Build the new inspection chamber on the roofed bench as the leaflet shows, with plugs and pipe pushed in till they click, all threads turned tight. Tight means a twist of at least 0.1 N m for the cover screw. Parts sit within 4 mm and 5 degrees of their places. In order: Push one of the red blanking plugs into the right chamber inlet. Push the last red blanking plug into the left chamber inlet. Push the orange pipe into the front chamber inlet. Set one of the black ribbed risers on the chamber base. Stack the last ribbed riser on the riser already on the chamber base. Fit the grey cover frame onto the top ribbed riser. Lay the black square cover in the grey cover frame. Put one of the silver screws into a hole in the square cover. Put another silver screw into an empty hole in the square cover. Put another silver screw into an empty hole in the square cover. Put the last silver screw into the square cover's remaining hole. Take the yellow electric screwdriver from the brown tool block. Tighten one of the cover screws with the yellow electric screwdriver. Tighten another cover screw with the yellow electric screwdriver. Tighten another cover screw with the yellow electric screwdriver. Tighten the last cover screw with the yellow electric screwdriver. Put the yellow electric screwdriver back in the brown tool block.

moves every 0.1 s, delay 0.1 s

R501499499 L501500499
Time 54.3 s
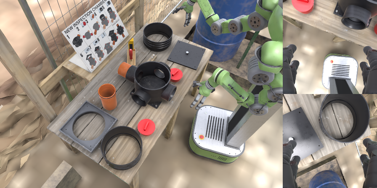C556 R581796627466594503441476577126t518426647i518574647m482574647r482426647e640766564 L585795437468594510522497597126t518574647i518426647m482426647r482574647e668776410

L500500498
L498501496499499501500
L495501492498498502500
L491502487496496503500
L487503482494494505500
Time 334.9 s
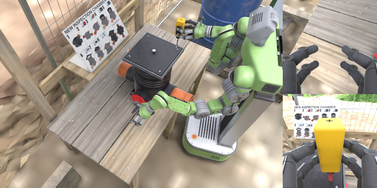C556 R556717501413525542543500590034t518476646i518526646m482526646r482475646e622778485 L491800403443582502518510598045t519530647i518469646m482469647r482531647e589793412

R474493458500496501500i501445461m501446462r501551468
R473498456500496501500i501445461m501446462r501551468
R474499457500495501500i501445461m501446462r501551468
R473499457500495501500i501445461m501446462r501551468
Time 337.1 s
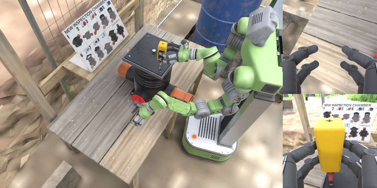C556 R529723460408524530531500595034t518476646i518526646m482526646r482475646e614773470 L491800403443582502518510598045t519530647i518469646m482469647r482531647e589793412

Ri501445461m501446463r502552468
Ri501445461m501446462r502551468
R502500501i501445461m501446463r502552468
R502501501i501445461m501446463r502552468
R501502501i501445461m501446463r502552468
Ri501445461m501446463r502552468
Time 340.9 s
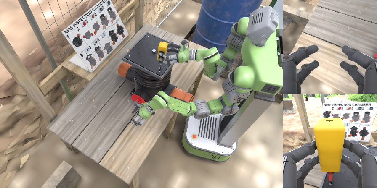C556 R530724461408524530531500595034t518476646i518526646m482526646r482475646e615774471 L491800403443582502518510598045t519530647i518469646m482469647r482531647e589793412

Ri501445461m501446463r501552467
Ri501445461m501446463r501552467
Ri501445461m501446463r501552467
Ri501445461m501446463r501552467
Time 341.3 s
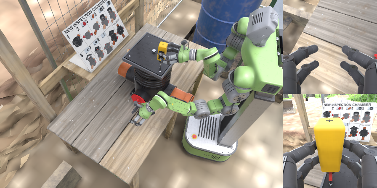C556 R529724461408524530531500595034t518476646i518526646m482526646r482475646e615775471 L491800403443582502518510598045t519530647i518469646m482469647r482531647e589793412

Ri501445461m501446463r501552467
Ri501445461m501446463r501552467
Ri501445461m501446463r501552467
Ri501445461m501446463r502552467
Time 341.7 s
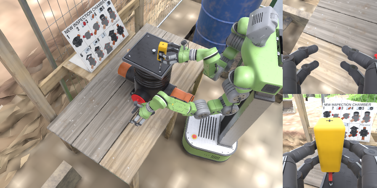C556 R529724461408524530531500595034t518476646i518526646m482526646r482475646e615775471 L491800403443582502518510598045t519530647i518469646m482469647r482531647e589793412

Ri501445461m501446463r502552467
Ri501445461m501446463r502552467
Ri501445461m501446463r502552467
Ri501445461m501446463r502552467
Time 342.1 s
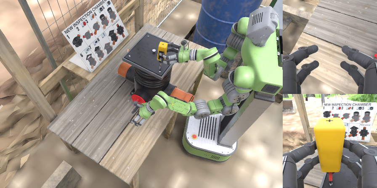C556 R529724461408524530531500595034t518476646i518526646m482526646r482475646e615775471 L491800403443582502518510598045t519530647i518469646m482469647r482531647e589793412

Ri501445461m501446463r502552467
R500503500i501445461m501446463r502552467
Ri501445461m501446463r502552467
Ri501445461m501446463r502552467
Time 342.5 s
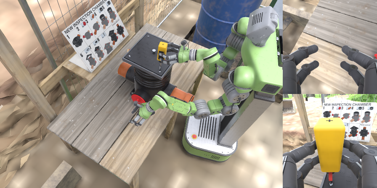C556 R529724460408524530531500595034t518476646i518526646m482526646r482475646e615775471 L491800403443582502518510598045t519530647i518469646m482469647r482531647e589793412

Ri501445461m501446463r502552467
Ri501445461m502446463r502552467
Ri501445461m502446463r502552467
Ri501445461m502446463r502552467
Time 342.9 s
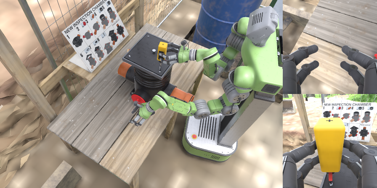C556 R529724460408524530531500595034t518476646i518526646m482526646r482475646e615775471 L491800403443582502518510598045t519530647i518469646m482469647r482531647e589793412

Ri502445461m502446463r502552467
Ri502445461m502446463r502552467
Ri502445461m502446463r502552467
Ri502445461m502446463r502552467
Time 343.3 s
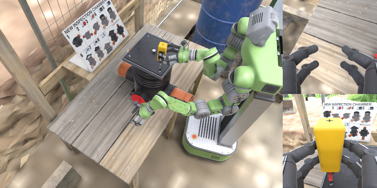C556 R529724460408524530531500595034t518476646i518526646m482526646r482475646e615775471 L491800403443582502518510598045t519530647i518469646m482469647r482531647e589793412

Ri502445461m502446463r502552467
Ri502445461m502446463r502552467
R501502501i502445461m502446463r502552467
Ri502445461m502446463r502552467
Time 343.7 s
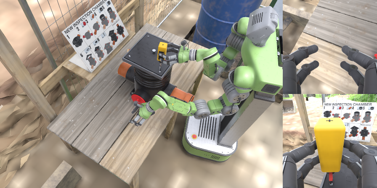C556 R529724460408524530531500595034t518476646i518526646m482526646r482475646e615775471 L491800403443582502518510598045t519530647i518469646m482469647r482531647e589793412

Ri502445461m502446462r502552467
Ri502445461m502446462r502551467
Ri502445461m502446462r502551467
Ri502445461m502446462r502552467
Ri502445461m502446462r502552467
Ri502445461m502446462r502551467
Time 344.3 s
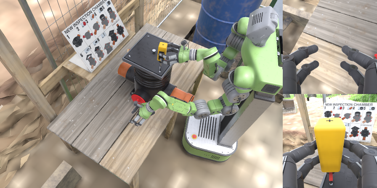C556 R529724460407524529530500595034t518476646i518526646m482526646r482475646e615775471 L491800403443582502518510598045t519530647i518469646m482469647r482531647e589793412

R501501501500500499500i502445461m502446462r502551467
R501501501500499499500i502445461m502446462r502552467
R501500501500499500500i502445461m502446463r502552467
R501500501500499500500i502445461m502446463r502552467
R501500501500498500500i502445461m502446463r502552467
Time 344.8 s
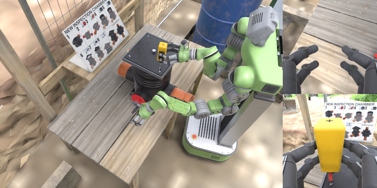C556 R529724460407524527528500596034t518476646i518526646m482526646r482475646e615775472 L491800403443582502518510598045t519530647i518469646m482469647r482531647e589793412

Ri502445461m502446463r502552467
R501499501500498500500i502445461m502446463r502552467
R501498501500498499500i502445461m502446463r502552467
R502498501500498500500i502445461m502446463r502552467
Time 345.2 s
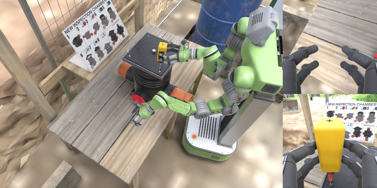C556 R529724460406524524525500597034t518476646i518526646m482526646r482475646e615776472 L491800403443582502518510598045t519530647i518469646m482469647r482531647e589793412

R502497501500498500500i502445461m502446463r502552467
R502496502500498500500i502445461m502446463r502552467
R502496502i502445461m502446463r502552467
R502497501499499501500i502445461m502446463r502552467
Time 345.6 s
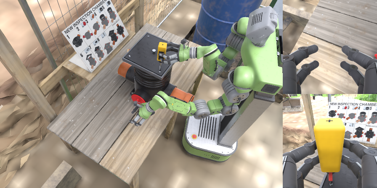C556 R529724460406525522522499598034t518476646i518526646m482526646r482475646e615775473 L491800403443582502518510598045t519530647i518469646m482469647r482531647e589793412

Ri502445461m502446463r502552467
Ri502445461m502446463r502552467
Ri502445461m502446463r502552467
R502497501i502445461m502446463r502552467
R498491504i502445461m502446463r502552467
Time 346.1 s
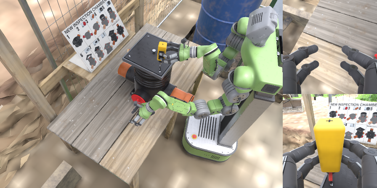C556 R529723460405524521521500598034t518476646i518526646m482526646r482475646e614776473 L491800403443582502518510598045t519530647i518469646m482469647r482531647e589793412

R491484508500501500500i502445461m502446463r502552467
R482479514i502445461m502446463r502552467
R473479519500502500500i502445461m502446463r502552467
R465486524500503500500i502445461m502446463r502552467
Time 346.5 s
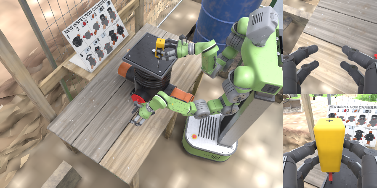C556 R525718463406525522522500597034t518476646i518526646m482526646r482475646e611770474 L491800403443582502518510598045t519530647i518469646m482469647r482531647e589793412

R460493528500503500500i502445461m502446463r502552467
R457498530500502500500i502445461m502446463r502552467
R457499531500502501500i502445461m502446463r502552467
R457499530500502501500i502445461m502446463r502552467
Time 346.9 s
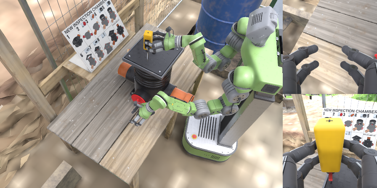C556 R508715474407526525526500597034t518476646i518526646m482526646r482475646e601764480 L491800403443582502518510598045t519530647i518469646m482469647r482531647e589793412

R458498529501502501500i502445461m502446463r502552467
R462498527500502501500i502445461m502446463r502552467
R468500523500502501500i502445461m502446463r502552467
R477504517i502445461m502446463r502552467
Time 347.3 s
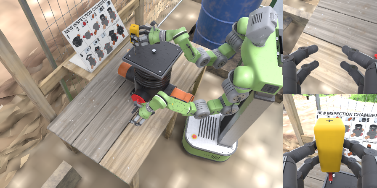C556 R490715486408525529530500596034t518476646i518526646m482526646r482475646e592759487 L491800403443582502518510598045t519530647i518469646m482469647r482531647e589793412

R486509511500501501500i502445461m502446463r502552467
R494513506i502445461m502446463r502552467
R499514502i502445461m502446463r502552467
R502508501i502445461m502446463r502552467
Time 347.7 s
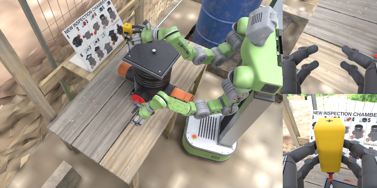C556 R482718491408525530531500595034t518476646i518526646m482526646r482475646e589759490 L491800403443582502518510598045t519530647i518469646m482469647r482531647e589793412

Ri502445461m502446463r502552467
R502498501500500500500i502445461m502446463r502552467
Ri502445461m502446463r502552467
R502499501i502445461m502446463r502552467
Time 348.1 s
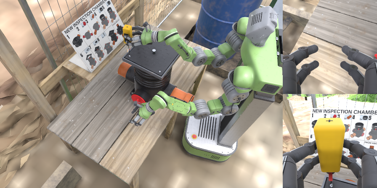C556 R482721491408525530531500595034t518476646i518526646m482526646r482475646e590762490 L491800403443582502518510598045t519530647i518469646m482469647r482531647e589793412

R503501501i502445461m502446463r502552467
R504503501i502445461m502446463r502552467
R504504501i502445461m502446463r502552467
R503503501i502445461m502446463r502552467
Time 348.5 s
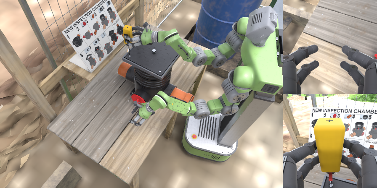C556 R482722491408525530531500595034t518476646i518526646m482526646r482475646e590762490 L491800403443582502518510598045t519530647i518469646m482469647r482531647e589793412

R502501501i502445461m502446463r502552467
Ri502445461m502446463r502552467
Ri502445461m502446463r502552467
Ri502445461m502446463r502552467
Ri502445461m502446463r502552467
R501501501i502445461m502446463r502552467
R502502501i502445461m502446463r502552466
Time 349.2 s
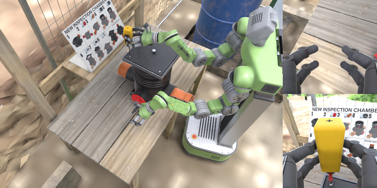C556 R483723491408525530531500595034t518476646i518526646m482526646r482475646e590764490 L491800403443582502518510598045t519530647i518469646m482469647r482531647e589793412

R502503501i502445461m502446463r502552467
Rt499539480i502445461m502446463r502552466
Ri502445461m502446463r502552466
Ri502445461m502446463r502552466
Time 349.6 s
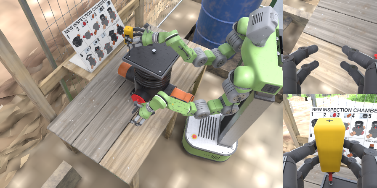C556 R483723491408524530531500595034t518476646i518526646m482526646r482475646e590764490 L491800403443582502518510598045t519530647i518469646m482469647r482531647e589793412

R500503501t500539480i502445461m502446463r502552467
Ri502445461m502446463r502552467
Ri502445461m502446463r502552467
Ri502445461m502446463r502552466
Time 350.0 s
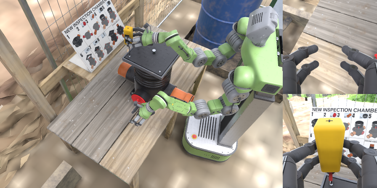C556 R483723491408524530531500595034t518476646i518526646m482526646r482475646e590764490 L491800403443582502518510598045t519530647i518469646m482469647r482531647e589793412

Ri502445461m502446463r502552466
Ri502445461m502446463r502552466
Ri502445461m502446463r502552466
Ri502445461m502446463r502552466
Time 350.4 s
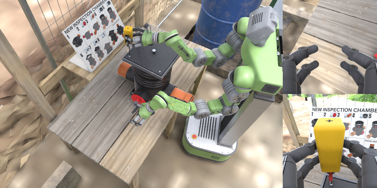C556 R483723491408524530531500595034t518476646i518526646m482526646r482475646e590764490 L491800403443582502518510598045t519530647i518469646m482469647r482531647e589793412

R501503501i502445461m502446463r502552466
Ri502445461m502446463r502552466
Ri502445461m502446463r502552466
R500503501i502445461m502446463r502552466
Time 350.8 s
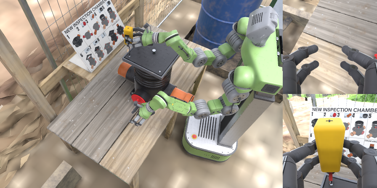C556 R483723491408524530531500595034t518476646i518526646m482526646r482475646e590764490 L491800403443582502518510598045t519530647i518469646m482469647r482531647e589793412

Ri502445461m502446463r502552466
Ri502445461m502446463r502552466
Ri502445461m502446463r502552466
Ri502445461m502446463r502552466
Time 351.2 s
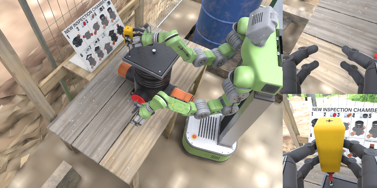C556 R483723491408524530531500595034t518476646i518526646m482526646r482475646e590764490 L491800403443582502518510598045t519530647i518469646m482469647r482531647e589793412

Ri502445461m502446463r502552466
Ri502445461m502446463r502552466
R501503501i502445461m502446463r502552466
Ri502445461m502446463r502552466
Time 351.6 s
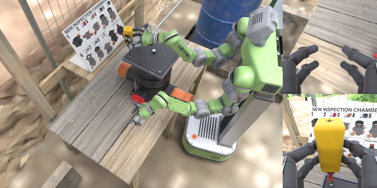C556 R483723491408524530531500595034t518476646i518526646m482526646r482475646e590764490 L491800403443582502518510598045t519530647i518469646m482469647r482531647e589793412

Ri502445461m502446463r502552466
R500503501i502445461m502446463r502552466
Ri502445461m502446463r502552466
Ri502445461m502446463r502552466
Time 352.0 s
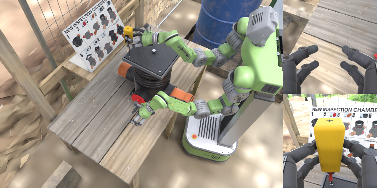C556 R483723491408524530531500595034t518476646i518526646m482526646r482475646e590764490 L491800403443582502518510598045t519530647i518469646m482469647r482531647e589793412

Ri502445461m502446463r502552466
Ri502445461m502446463r502552466
Ri501445461m502446463r502552466
R501503501i501445461m502446463r502552466
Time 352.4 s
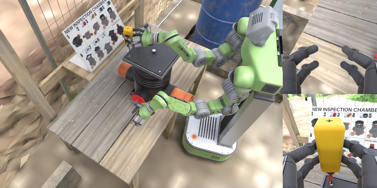C556 R483723491408524530531500595034t518476646i518526646m482526646r482475646e590764490 L491800403443582502518510598045t519530647i518469646m482469647r482531647e589793412

Ri501445461m502446463r502552466
Ri501445461m501446463r502552466
Ri501445461m501446463r502552466
R500503501i501445461m501446463r502552466
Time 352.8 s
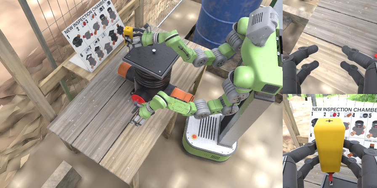C556 R483723491408524530531500595034t518476646i518526646m482526646r482475646e590765490 L491800403443582502518510598045t519530647i518469646m482469647r482531647e589793412

Ri501445461m501446463r502552466
Ri501445461m501446463r502552466
Ri501445461m501446463r501552466
Ri501445461m501446463r501552466
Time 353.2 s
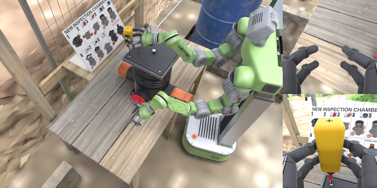C556 R483724491408524530531500595034t518476646i518526646m482526646r482475646e590765491 L491800403443582502518510598045t519530647i518469646m482469647r482531647e589793412

R501503501i501445461m501446463r501552466
Ri501445461m501446463r501552466
Ri501445461m501446463r501552466
Ri501445461m501446463r501552466
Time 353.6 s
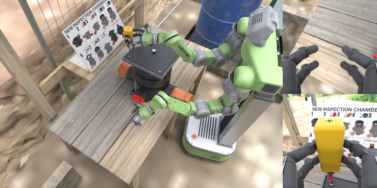C556 R483724491408524530531500595034t518476646i518526646m482526646r482475646e590765491 L491800403443582502518510598045t519530647i518469646m482469647r482531647e589793412

R500503501i501445461m501446463r501552466
Ri501445461m501446463r501552466
Ri501445461m501446463r501552466
Ri501445461m501446463r501552466
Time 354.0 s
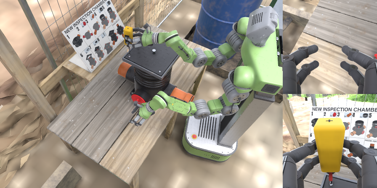C556 R483724491408524530531500595034t518476646i518526646m482526646r482475646e590765491 L491800403443582502518510598045t519530647i518469646m482469647r482531647e589793412

Ri501445461m501446463r501552466
R501503501i501445461m501446463r501552466
Ri501445461m501446463r501552466
Ri501445461m501446463r501552466
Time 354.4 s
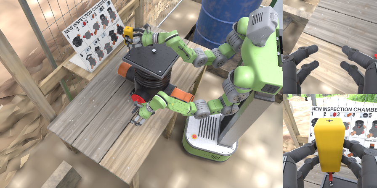C556 R483724491408524530531500595034t518476646i518526646m482526646r482475646e590765491 L491800403443582502518510598045t519530647i518469646m482469647r482531647e589793412

hold
R500503501
hold
hold
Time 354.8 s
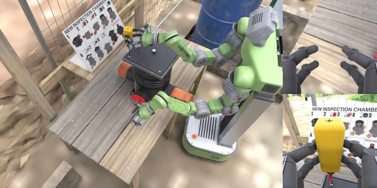C556 R483724491408524530531500595034t518476646i518526646m482526646r482475646e590765491 L491800403443582502518510598045t519530647i518469646m482469647r482531647e589793412

hold
hold
R501503501
hold
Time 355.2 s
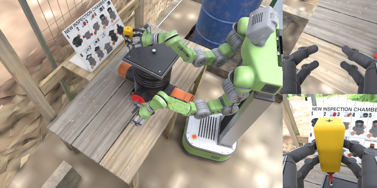C556 R483724491408524530531500595034t518476646i518526646m482526646r482475646e590765491 L491800403443582502518510598045t519530647i518469646m482469647r482531647e589793412

hold
hold
hold
hold
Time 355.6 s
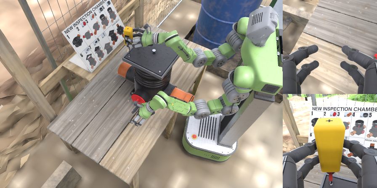C556 R483724491408524530531500595034t518476646i518526646m482526646r482475646e591765491 L491800403443582502518510598045t519530647i518469646m482469647r482531647e589793412

hold
hold
R501503501
hold
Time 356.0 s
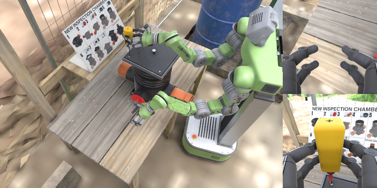C556 R483724491408524530531500595034t518476646i518526646m482526646r482475646e591765491 L491800403443582502518510598045t519530647i518469646m482469647r482531647e589793412

hold
hold
R500504501
hold
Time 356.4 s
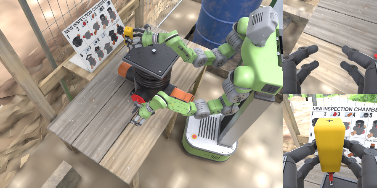C556 R483724491407524529530500595034t518476646i518526646m482526646r482476646e591765491 L491800403443582502518510598045t519530647i518469646m482469647r482531647e589793412

hold
hold
hold
hold
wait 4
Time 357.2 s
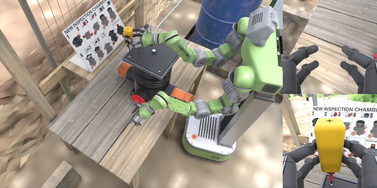C556 R483724491407524529530500596034t517476646i518526646m482526646r482476645e591765491 L491800403443582502518510598045t519530647i518469646m482469647r482531647e589793412

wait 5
R501502501500500499500
R501501501500499499500
R501500501500499499500
R501500501500499499500
